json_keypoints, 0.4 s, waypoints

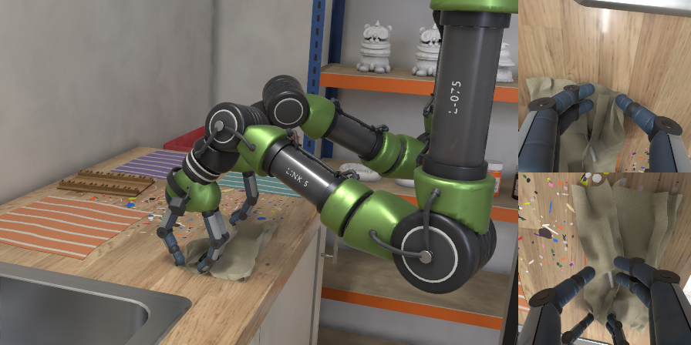R 446 -28 963, 14 0 -99, -97 -20 -13, 24, tips 0 -21 146, 12 20 146, -12 20 146. L 447 114 928, -1 0 -100, 100 1 -1, 27, tips 0 23 146, 12 -21 147, -12 -21 147. Base. Camera 86 950 1330, 28 -92 -27, -95 -30 5
{"right": {"points": [430.0, -27.3, 1081.5, 467.4, -23.5, 965.5, 425.1, -32.0, 959.7], "thumb": [0.0, -20.7, 145.6], "index": [11.5, 19.8, 146.4], "middle": [-11.5, 20.1, 146.3]}, "left": {"points": [448.0, 114.2, 1048.1, 470.0, 114.0, 927.8, 423.1, 113.5, 928.4], "thumb": [0.0, 22.9, 145.8], "index": [11.5, -20.9, 146.5], "middle": [-11.5, -21.2, 146.8]}, "base": [0.0, 0.0, 0.000]}

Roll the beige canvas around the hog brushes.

{"right": {"points": [418.1, -30.1, 1057.7, 457.0, -26.3, 943.5, 431.1, -33.0, 937.7], "thumb": [0.0, -14.0, 143.7], "index": [11.5, 15.0, 145.5], "middle": [-11.5, 14.3, 144.5]}, "left": {"points": [448.2, 114.2, 1047.0, 470.4, 114.1, 926.6, 422.5, 113.6, 927.3], "thumb": [0.0, 24.7, 146.3], "index": [11.5, -21.5, 147.0], "middle": [-11.5, -21.7, 147.2]}}
